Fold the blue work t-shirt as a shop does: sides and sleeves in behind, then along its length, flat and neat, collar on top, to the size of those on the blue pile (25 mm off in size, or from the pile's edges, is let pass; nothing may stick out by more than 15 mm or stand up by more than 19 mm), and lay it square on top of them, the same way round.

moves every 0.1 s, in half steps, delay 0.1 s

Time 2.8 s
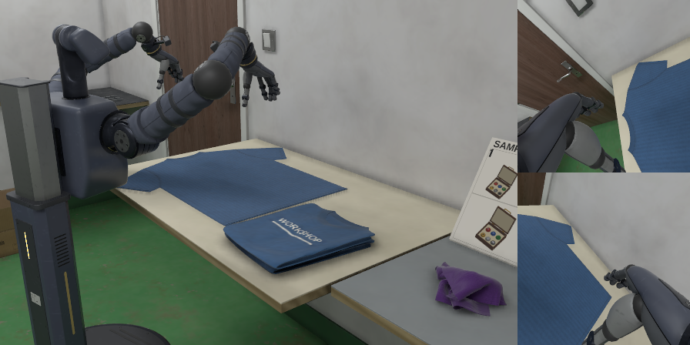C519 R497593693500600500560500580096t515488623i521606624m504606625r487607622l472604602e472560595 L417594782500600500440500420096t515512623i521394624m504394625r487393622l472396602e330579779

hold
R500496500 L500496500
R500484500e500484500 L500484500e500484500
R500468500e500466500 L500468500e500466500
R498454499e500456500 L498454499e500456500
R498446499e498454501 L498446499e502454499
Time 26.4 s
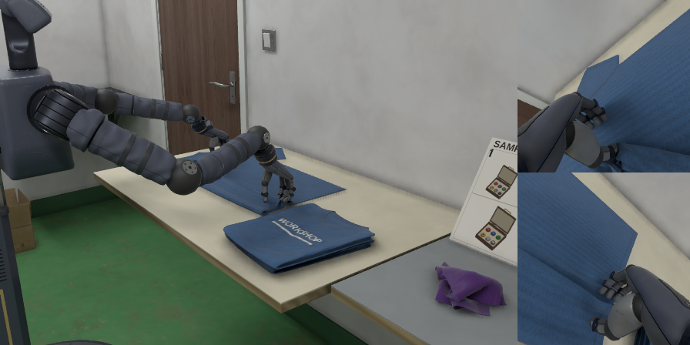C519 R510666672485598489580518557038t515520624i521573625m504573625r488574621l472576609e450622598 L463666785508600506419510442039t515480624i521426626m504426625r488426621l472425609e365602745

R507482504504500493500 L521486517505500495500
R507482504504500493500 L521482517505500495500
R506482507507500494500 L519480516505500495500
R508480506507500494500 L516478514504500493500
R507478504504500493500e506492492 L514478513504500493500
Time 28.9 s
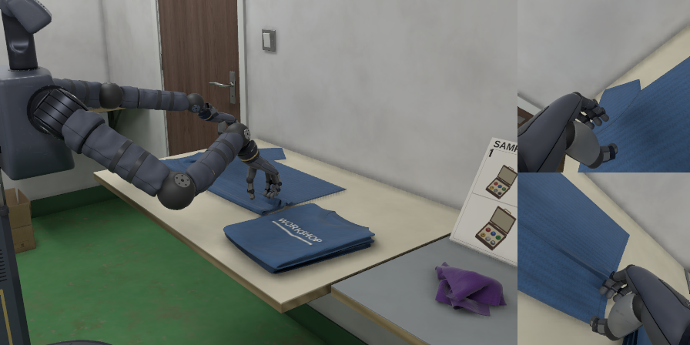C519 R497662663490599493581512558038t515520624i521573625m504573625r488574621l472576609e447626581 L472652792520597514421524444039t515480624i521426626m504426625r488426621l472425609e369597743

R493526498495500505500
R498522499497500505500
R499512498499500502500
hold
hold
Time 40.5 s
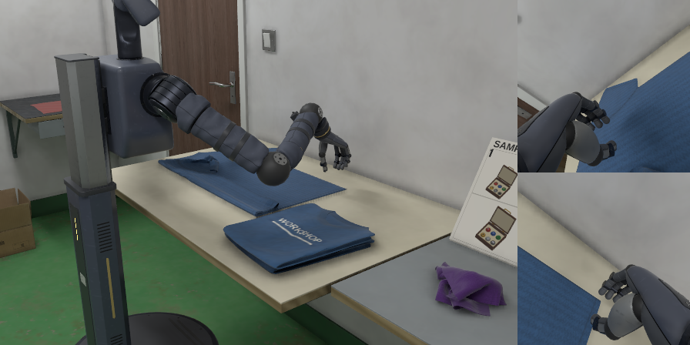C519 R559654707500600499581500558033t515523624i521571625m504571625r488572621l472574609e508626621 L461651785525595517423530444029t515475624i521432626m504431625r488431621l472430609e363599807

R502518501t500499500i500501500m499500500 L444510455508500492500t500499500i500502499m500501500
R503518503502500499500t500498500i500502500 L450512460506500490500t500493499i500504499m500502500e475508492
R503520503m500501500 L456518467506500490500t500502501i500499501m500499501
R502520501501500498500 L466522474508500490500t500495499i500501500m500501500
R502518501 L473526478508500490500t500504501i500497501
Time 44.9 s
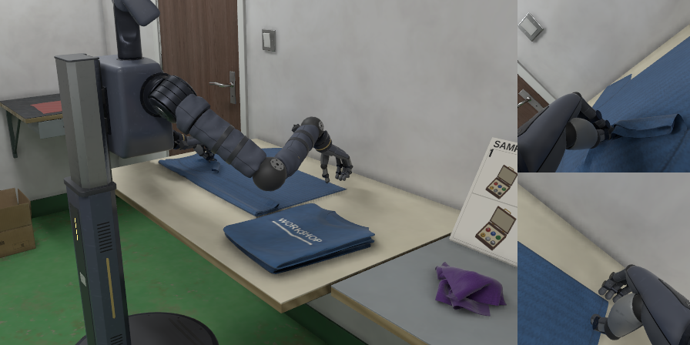C519 R561663708502600501581498558034t515523624i521571625m504571625r488572621l472574609e506629622 L452666777540587529430550449000t512455625i522453625m502451626r488453622l473451609e358610802

Lt506468485
hold
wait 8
L503494503495502505500
L505490505491502513500
L506486507488500516500e509472512
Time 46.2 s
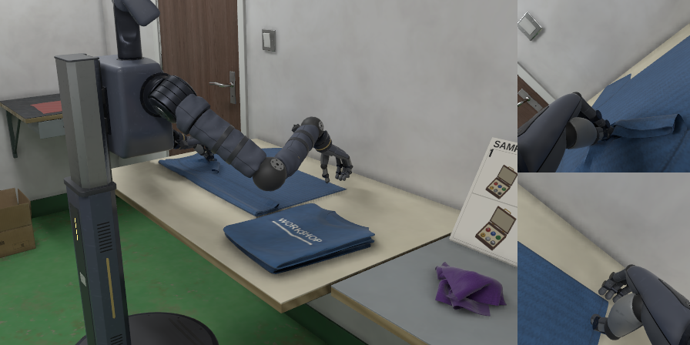C519 R561663708502600501581498558034t515523624i521571625m504571625r488572621l472574609e506629622 L452666777538588527428547449000t512453624i522452625m501450627r488453621l473451609e358608803

L508486508486500518500
L511484509487500520500
L513486511485500523500
L516486514484500523500
L516488514484500523500
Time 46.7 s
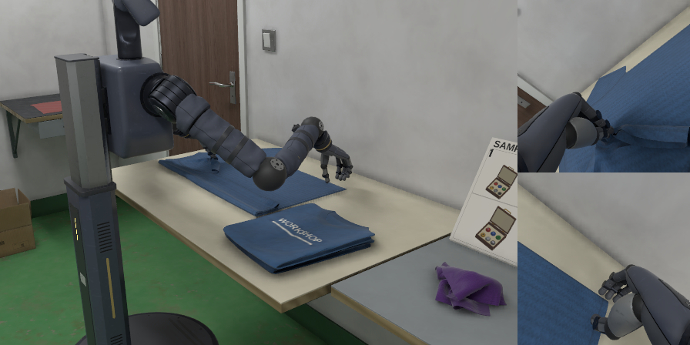C519 R561663708502600501581498558034t515523624i521571625m504571625r488572621l472574609e506629622 L454662780520597515421525444000t512453624i522452625m501450627r488453621l473451609e362601806

L516492514485500521500
L518492514486500518500
L516494514488500518500
L514496513489500513500
L508498506494500508500
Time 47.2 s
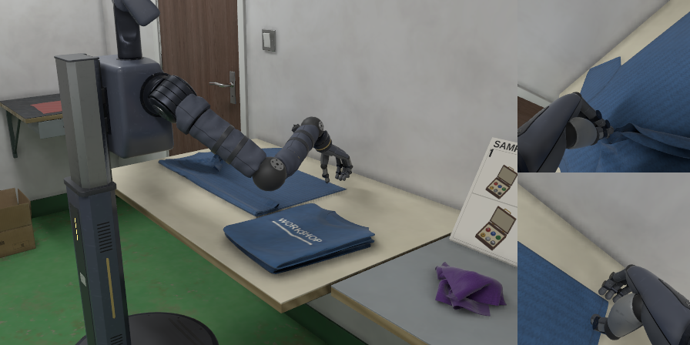C519 R561663708502600501581498558034t515523624i521571625m504571625r488572621l472574609e506629622 L458660783502600502418503442000t512453624i522452625m501450627r488453621l473451609e368597808

hold
hold
hold
hold
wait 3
L504502505497500505500
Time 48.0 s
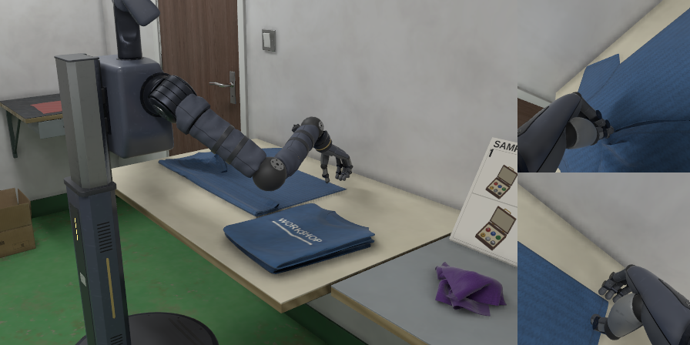C519 R561663708502600501581498558034t515523624i521571625m504571625r488572621l472574609e506629622 L459660783500600500418500442000t512453624i522452625m501450627r488453621l473451609e368597808

L511504511492500510500
L516506512490500515500
L516510512488500518500
L516510514486500518500
L514512515486498518500
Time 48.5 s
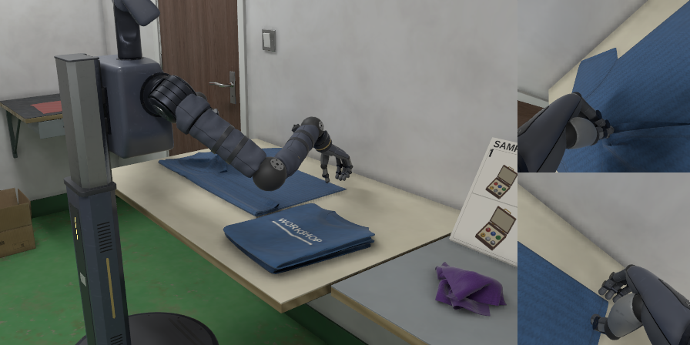C519 R561663708502600501581498558034t515523624i521571625m504571625r488572621l472574609e506629622 L462662786487599491419485443000t512453624i522452625m501450627r488453621l473451609e375597809

L511514511486498518500e534492501
L511514509486500518500
L510514508490500515500
L507512504491500513500
hold
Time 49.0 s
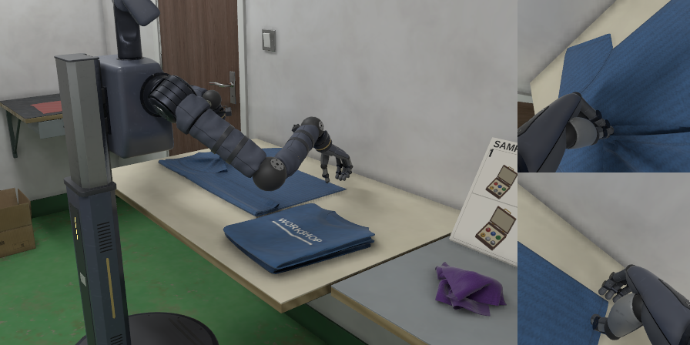C519 R561663708502600501581498558034t515523624i521571625m504571625r488572621l472574609e506629622 L464666788472594479424465445000t512453624i522452625m501450627r488453621l473451609e383596808

L501502502
L498500501
hold
hold
hold
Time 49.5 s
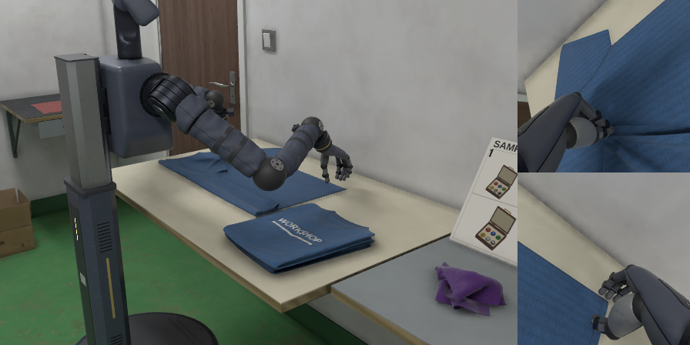C519 R561663708502600501581498558034t515523624i521571625m504571625r488572621l472574609e506629622 L464666789470593478425463446000t512453624i522452625m501450627r488453621l473451609e384596808

Lt506475488i498513494m503509495r500498500l499499500
Lt504493496i499501498m502500497r499494500l499495500
Lt503514500i501487500m502487498r498480502l499484501
Lt504519501i501485500m502484499r500483500l500481501
Lt504520501i500488500m502485499r501488500l501486500
Lt501515501i500491501r501494499
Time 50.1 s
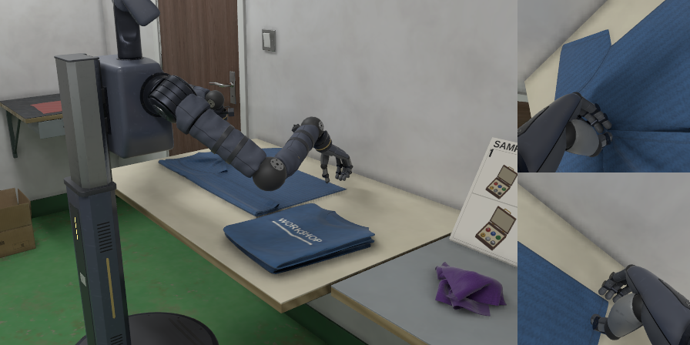C519 R561663708502600501581498558034t515523624i521571625m504571625r488572621l472574609e506629622 L464666789470593478425463446017t515468624i521437625m504435625r487436622l472433610e383596808

Lt500507500i500496500l501497499
Lt499503500m500500501
hold
Lm500501500
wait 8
L502488499503500495500
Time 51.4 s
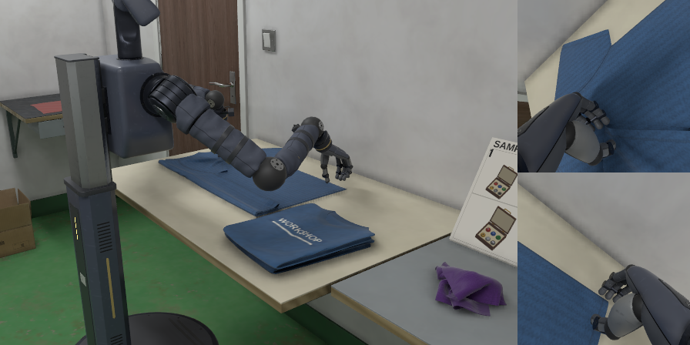C519 R561663708502600501581498558034t515523624i521571625m504571625r488572621l472574609e506629622 L464666789470593478425463446026t515474624i521433625m504433625r487432622l473430609e383596808

L502476501506500492500
L508468506508500490500
L513466509509500487500
L520466513512500484500
L528468519512500484500
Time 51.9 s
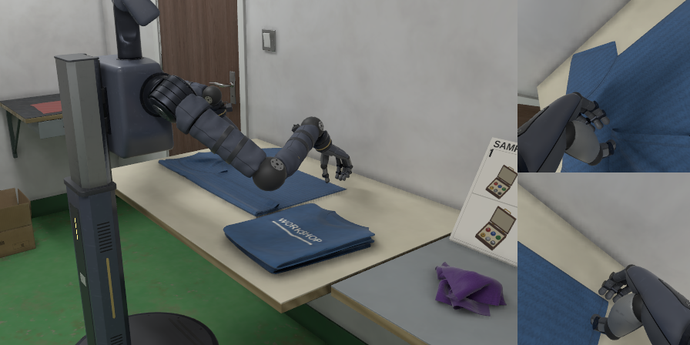C519 R561663708502600502581498558034t515523624i521571625m504571625r488572621l472574609e506629622 L467659790479597485422474444026t515474624i521433625m504433625r487432622l473430609e381594809

L534470526512500484500
L541474528512500482500
L544480532510500485500
L546486533509500487500
L544488532509500487500e518496499
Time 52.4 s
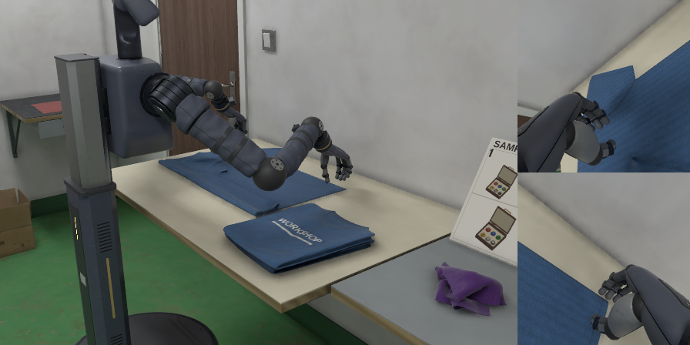C519 R561663708502600501581498558034t515523624i521571625m504571625r488572621l472574609e506629622 L478652798494600496419492442026t515474624i521433625m504433625r487432622l473430609e384594809

L537492527508500490500
L521496517505500495500
hold
L500500500
hold
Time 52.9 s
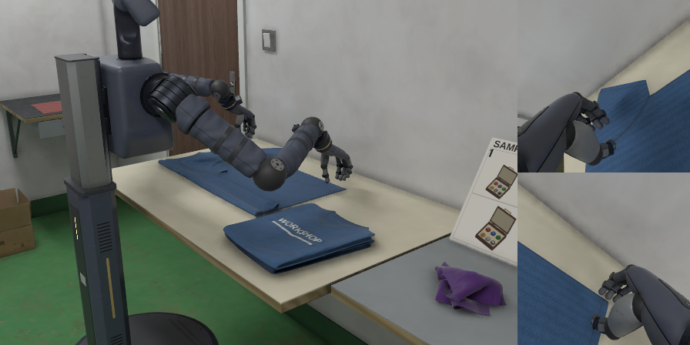C519 R561663709502600501581498558034t515523624i521571625m504571625r488572621l472574609e506629622 L485651803500600500419500442026t515474624i521433625m504433625r487432622l473430609e387593809

L502500501
L523500516
L546498533499500498500
R500504500 L559500542
L562506545502500499500
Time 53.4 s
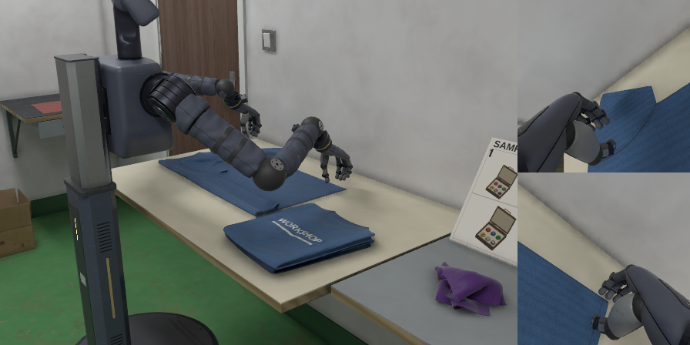C519 R561663708502600501581498558034t515523624i521571625m504571625r488572621l472574609e506630621 L493651810500600500419500442026t515474624i521433625m504433625r487432622l473430609e393594807

R500504500 L560512544
R500504500501500498500 L554518539501500498500e553504483
R500508500 L547524535
R500508500500500500500 L541528528501500498500
R500510500 L531536523501500498500
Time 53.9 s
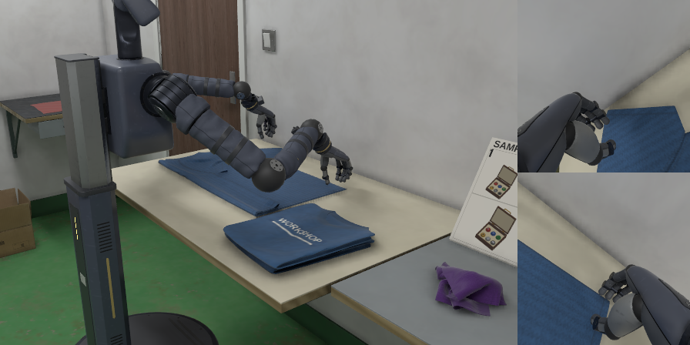C519 R561665708503600502581497558034t515523624i521571625m504571625r488572621l472574609e505630621 L508656820501600500419501442026t515474624i521433625m504433625r487432622l473430609e408597802

R500512500 L521538517501500498500
R498512501 L513538511
R498512501 L508536506501500498500
R500510500 L505534503
R500508500 L502528501
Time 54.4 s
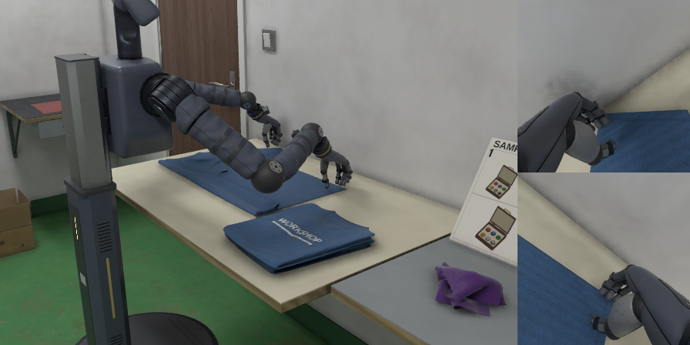C519 R561668709502600502581497558034t515523624i521571625m504571625r488572621l472574609e504631621 L512667823502600501419502442026t515474624i521433625m504433625r487432622l473430609e412602799

R500506500 L500516500502500499500
hold
L500498500
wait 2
R500500500 L500502500
R500502500 L500504500
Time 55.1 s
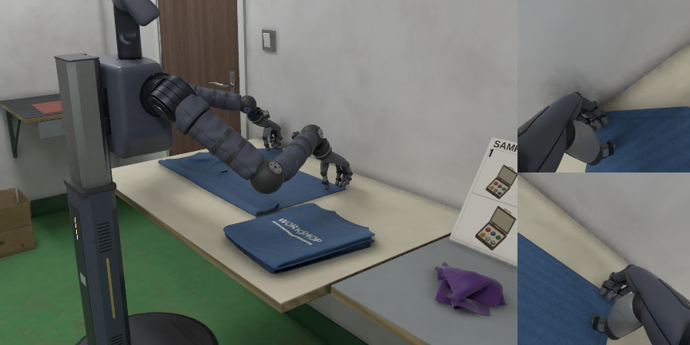C519 R561669709502600502581497558034t515523624i521571625m504571625r488572621l472574609e504631621 L512669823502600502419503442026t515474624i521433625m504433625r487432622l473430609e413603798

R500504500 L500506500
R500504500 L500506500
R500504500 L499506498
L500506500
R500504500 L500508500
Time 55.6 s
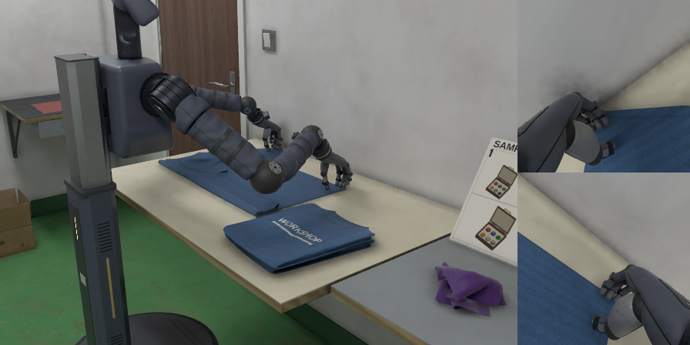C519 R561670709502600502581497558034t515523624i521571625m504571625r488572621l472574609e504632622 L512670823503600502419503442026t515474624i521433625m504433625r487432622l473430609e413604798

R500506500t500499501
L500508500
R500506500 Lt501500501
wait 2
R500508500t500505500i500495500m500495500r500496500l500494500 Lt501494500i500505500m500504500r500505500l500505500
R498508499 L498510499
R497508497t500505500i500495500m500495500r500495500 L495510497t501494500i500505500m500505500r500505500l500505500
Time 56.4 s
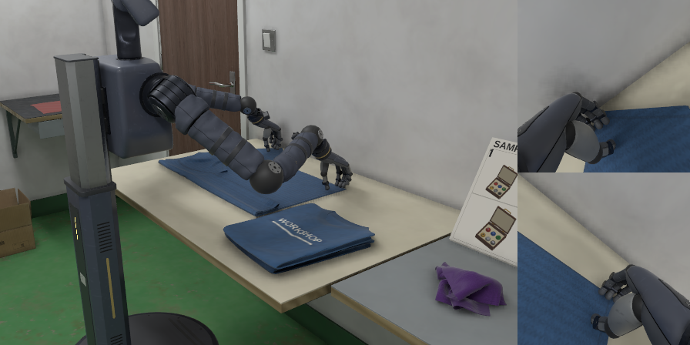C519 R560670708502600502581497558030t515524625i521569625m504569625r488570621l472571609e504632621 L512670823503600502419503442022t514472625i521435625m504435625r487434622l473432609e413604798

R497508497t500505500i500495500m500495500r500495500l501495500 L495510497t501494500i500505500m500505500r500505500l500505500
R497508497t500505500i500495500m500495500l500495500 L496510499i500505500m500505500r500505500l500505500
Rt500505500i500495500m500495500r500495500l500495500 L496510499t501495500i500505500m500505500r500505500l500505500
R499508496t500505500i500494500m500495500r500495500l500495500 L496510499t501494500i500506500m500505500r500506500l500505500
R497508497t500505500i500494500m500495500l500495500 L496510499t501494500i500506500m500505500r500506500l500505500
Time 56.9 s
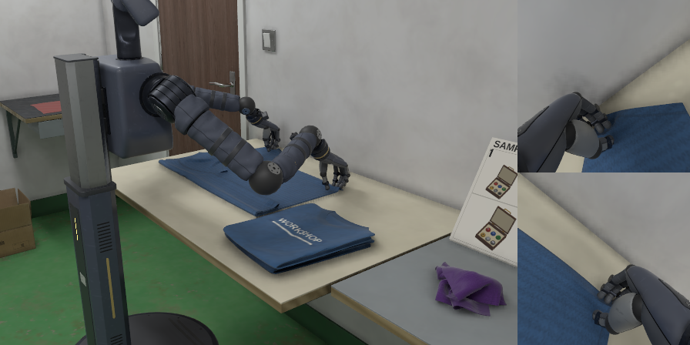C519 R559670708502600502581497558016t515531625i521562626m504562625r488563621l472563609e503632620 L511670822503600502419503442008t514465625i521442626m504442625r487442622l472440609e412604798

R497508497t500505500i500494500m500495500r500495500l500495500 L495510497t501494500i500506500m500505500r500506500l500505500
R497510497t500506500i500494500m500495500r500495500l500495500 L495510497t501494500i500507499m500505500r500506500l500505500
R497510497t500506500i500494500m500495500l500495500 L496510499t501493500i500507499m500505500r500506500l500505500
R496510495t501506500i500494500m500495500r500495500l501495500 L496512501t501493499i500507498m500506500l500505500
Rt501507500i500493499m500494500r500495500l501495500 Lt501493499m500506500l500504500
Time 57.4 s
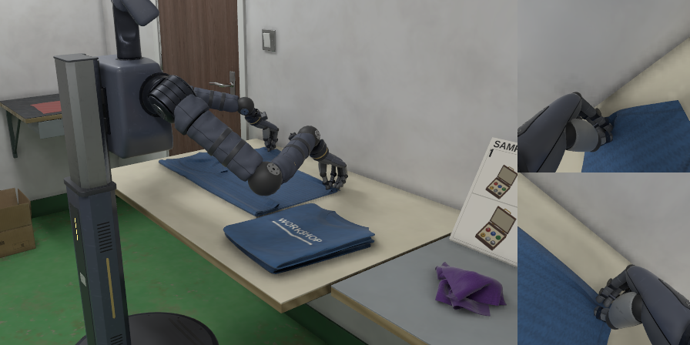C519 R558670707503600502581497558003t514537625i521554626m504555626r488556621l472555609e503632619 L510670821503600502419504442000t514459626i521448626m504448626r487451622l472448609e410604799

Rt501508499i500493498m500493499r500495500l500495500 Lt502485495i499508497m500505498
Rt500504499i500497499m500493499r500495500l500496500 Lt503474490i498514494m500506496
Rt501512496i499493497m500495497r500495500 Lt505465483i498518491m501508495
Rt502524491i499487495m501493496 Lt506466484
Rt504535485i498482492m501491494 Li495514493
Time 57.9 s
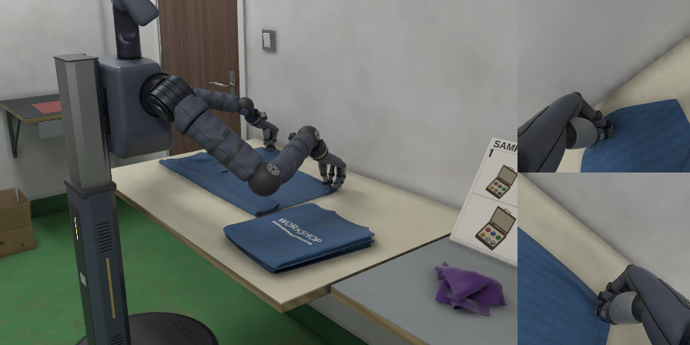C519 R558669707503600502581496558000t515537626i521551626m503552627r488548622l472549609e503632619 L510670821503600502419504442000t514452624i523454624m504451625r487453622l472451609e410604799

Rt504536483i498482491m501490494 L500512500t505472486i497516492
hold
Ri497480491 Li497517492
hold
hold
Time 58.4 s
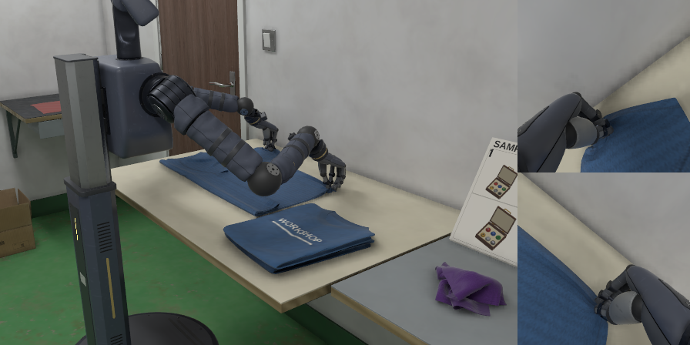C519 R558670707503600502581497558000t515540625i521552626m503551625r488547622l472549609e503632619 L510670821503600502419504442000t514451624i522452625m505451625r487453622l472451609e410604799

R502506499500500500500 L500496500
R499500498499500498500 L499480498500500500500
R499494498501500496500 L497464497501500498500
R497486497 L492454494503500495500
R492480494503500495500 L485448492503500495500
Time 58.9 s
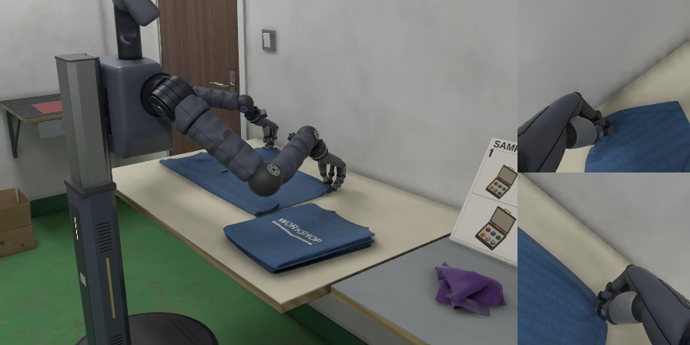C519 R558669706505600503581495558000t515540625i522552626m503551625r488547622l472549609e503632617 L509665821504600503419505442000t514451624i522452625m505450626r487453622l472451609e407602801

R490478494505500495500 L482448488503500495500
R492480492505500495500 L477448484503500495500
R490480492503500495500 L472450481503500495500t501506501i499498500m499499499r500497500l500497500e464476518
R487482491503500495500 L469452477503500495500
R487484489503500495500 L466458474503500495500r500497500l500497500
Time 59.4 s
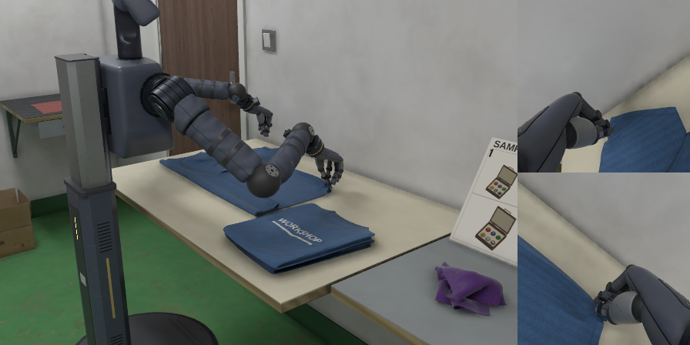C519 R555663705509599506581489558000t515541625i522552626m503551625r488547622l472549609e501631613 L503650817509599506419511442000t513452624i522451625m505449626r487451622l472450609e397596806

R485486490503500495500 L464464475503500497500t503494497i499505498m500504498
R485488492503500497500 L465468477503500497500t503494497i500505499m500503499
R489492491503500497500 L469474479t502501499i500501500m500501500
R492492492 L474482480501500498500t501503500i500499500m499500500
R493496496 L484490488t501505501i500498501m499499501
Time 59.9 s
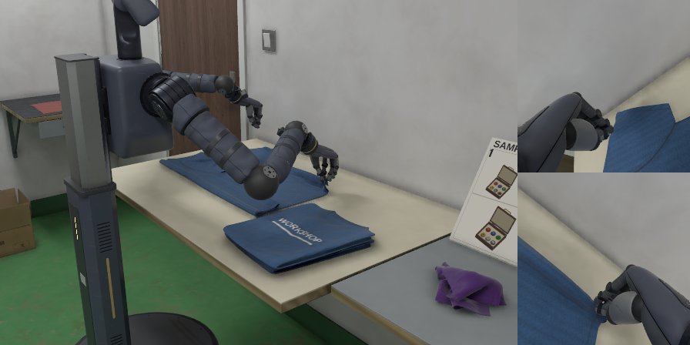C519 R552660702513599509580484557000t515541625i522552626m503551625r488547622l472549609e500631608 L494641810513599509420516443000t513453623i522452625m504449625r487449622l472447609e388594808

Lt501503500i501497501
Lt501502500
Lt501501499
hold
R500500500501500498500 L502500501i501499501
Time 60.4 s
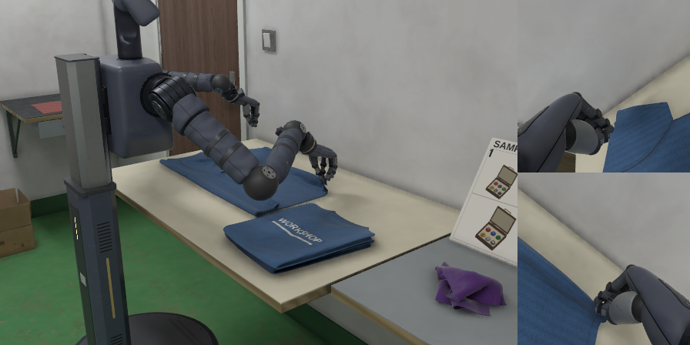C519 R551659702513599509580484557000t515541625i522552626m503551625r488547622l472549609e500631608 L493641809513599509420516443000t512455622i523450626m502448626r487449622l472447609e387594808

L515504508t500507502i502493502m499495501r500494501l499494501
R500500500500500500500 L528510517499500502500t500519502i501483502m500483501r500483501l499484501
R502500499 L535516523497500503500t500526502i500478501m500479501r500480500l500478500
L538518525497500503500t501522500i499480499m501485499r501485499l501485500e535500492
L538522525499500502500t501512500m501489498r501492499l501492499e541498491
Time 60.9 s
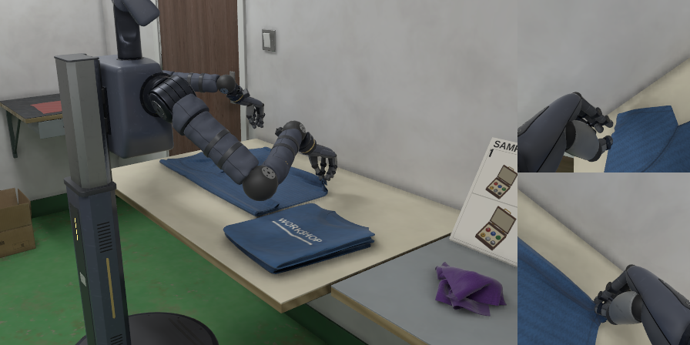C519 R551659702514599509580484557000t515541625i522552626m503551625r488547622l472549609e500631608 L499643813511599507420514442028t513475624i524433629m502431627r487433622l471430610e394594807

L536526525499500504500i498494498r500494499l501495499e542504488
L533532522497500505500
L530536519497500503500t501500500m501499500
L526540518497500503500
L521544515497500505500t501499501m501501500l500499500
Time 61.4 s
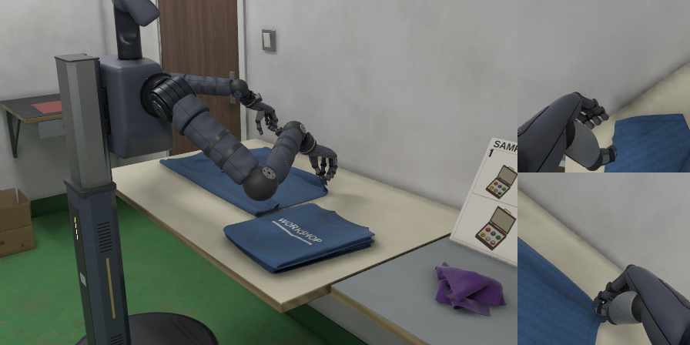C519 R551659702514599509580484557000t515541625i522552626m503551625r488547622l472549609e500631608 L508652819507600505419509442044t514483624i522424626m503424625r487425621l472423609e405597803

L517544510
L512544507499498502500
L508542506499500502500
L505538505499500502500
L503534503499500502500
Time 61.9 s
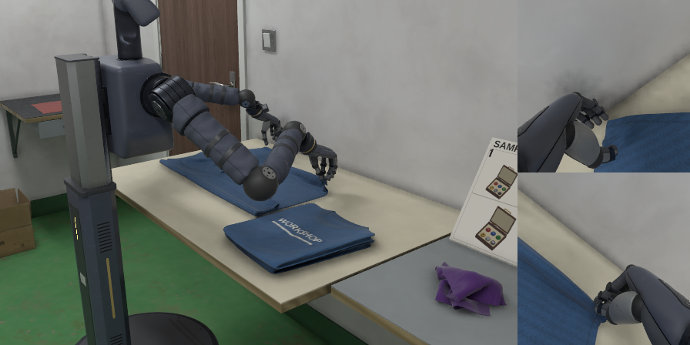C519 R551659702514599509580484557000t515541625i522552626m503551625r488547622l472549609e500631608 L512664822504600503419505442042t514482625i522424626m504425625r487425621l472422609e411602799

L502528499499500502500
L500516500
hold
hold
hold
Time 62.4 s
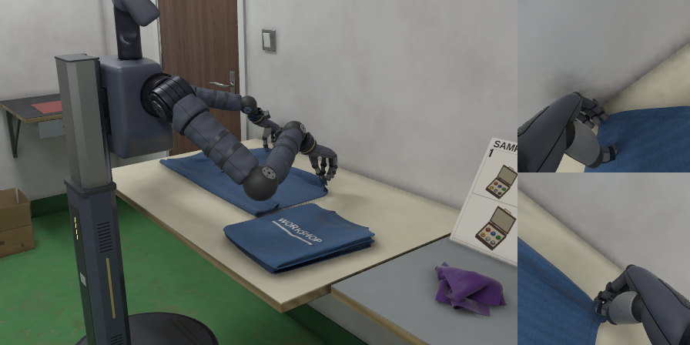C519 R551659702514599509580484557000t515541625i522552626m503551625r488547622l472549609e500631608 L512669822502600502419503442042t514482625i521424626m504425625r487425621l472422609e413604798

L500502500
L500504500
L500506500
L500508500
L500508500
Lt501500500
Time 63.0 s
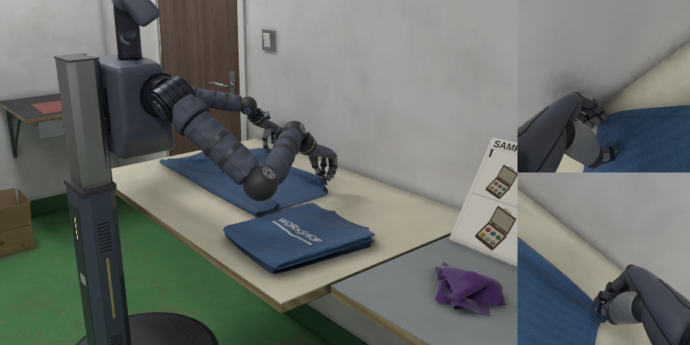C519 R551659702514599509580483557000t515541625i522552626m503551625r488547622l472549609e500631608 L512670822503600502419503442043t514482625i521424626m504425625r487425621l472422609e413605797

L500510500
Li499501499
Lt502499500
L498508501
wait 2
Lt502499500
Lt501495500i500504500m500505500r500504500l500505500
L498508499
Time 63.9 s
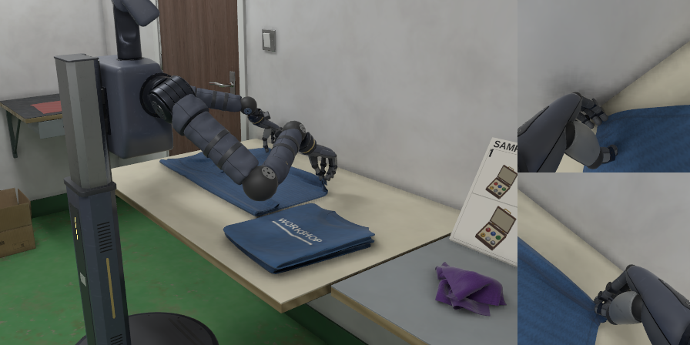C519 R551659702514599509580483557000t515541625i522552626m503551625r488547622l472549609e500631608 L512670822502600502419503442041t514482624i521426625m504426625r487425621l472423609e413605797

L495510497m500505500r500504500l500505500
L493510498t501495500i500504500m500505500r500504500l500505500
L493508498m500505500r500504500l500505500
L495508497t501496500i501504500m500505500r500504500l500505500
L495508497t500496500i501504500m500505500r500504500l500505500
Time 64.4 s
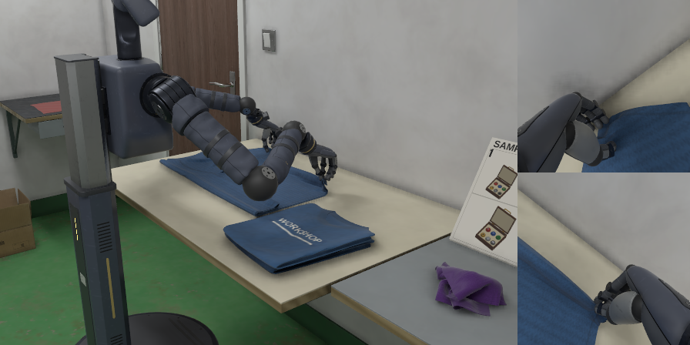C519 R551659702514599509580483557000t515541625i522552626m503551625r488547622l472549609e500631608 L511670821502600502419503442028t515475624i521432625m504434625r487432621l472431609e412605798

L493510498t500496500i500504500m500505500r500504500l500505500
L493510498t501496500i500504500m500505500r500504500l500505500
L493510498t501496500i500504500m500505500r500504500l500505500
L493510498t501497500i500504500m500505500r500504500l500505500
L493512496t500497500i500504500m500505500r500504500l500505500
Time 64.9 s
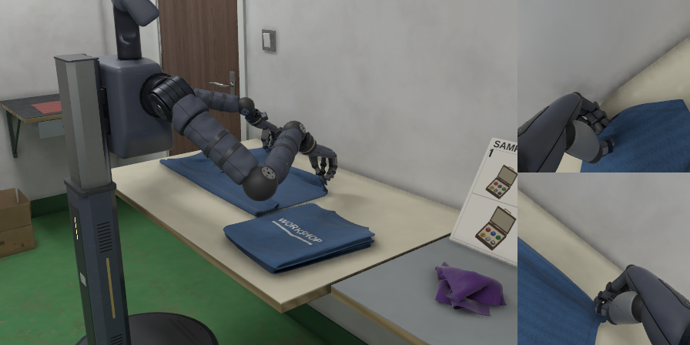C519 R551659702514599509580483557000t515541625i522552626m503551625r488547622l472549609e500631608 L510670820503600502419503442015t515469624i521438625m504441625r487438621l472439609e410605799

Lt500497500i500504500m500505500r500504500l501505500
L493512496t500497500i500504500m500505500r500504500l501505500
L493512496i500504500m500505500r500504500l500505500
L493512498t501497501i500504500m500505500r500504500l500505500
Lt501497501i500504500m500505500r500504500l500505500
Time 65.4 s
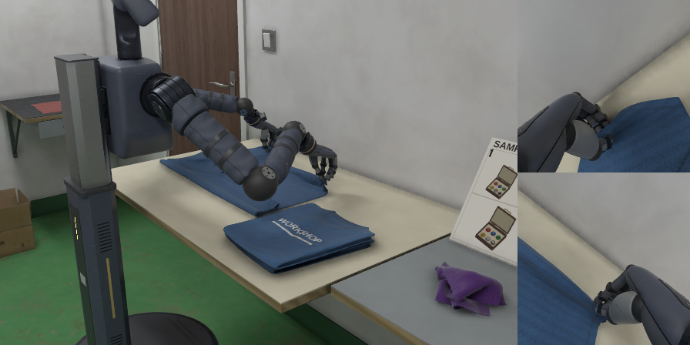C519 R551659702514599509580483557000t515541625i522552626m503551625r488547622l472549609e500631608 L509670819503600502419504442004t514465624i521443625m504449625r487444621l472447609e409605799

Lt501496500i500504500m500505500r500504500l500505500
L496514499t501495500i500505500m500501500r500505500
L496514499t500493500i500506500r500505500
Lt500498499i500506499r500505500
Lt501497499i500506498m500502499
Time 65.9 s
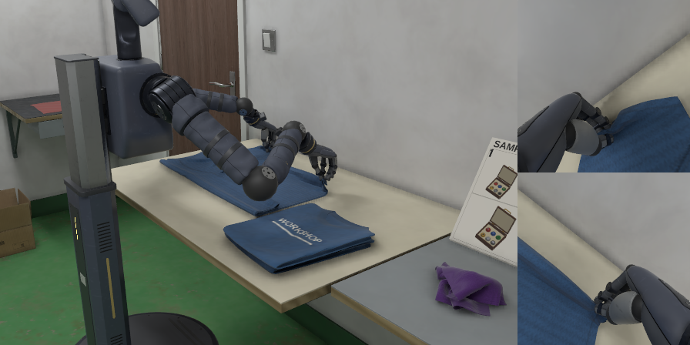C519 R551659702514599509580483557000t515541625i522552626m503551625r488547622l472549609e500631608 L509670819503600502419504442000t514463625i522447626m504449626r487451622l472451609e409605799

Lt501489496i499507497m500505498
Lt502481494i498510496m500507497
Lt503476492i498512496m501507497
Lm501507497
hold
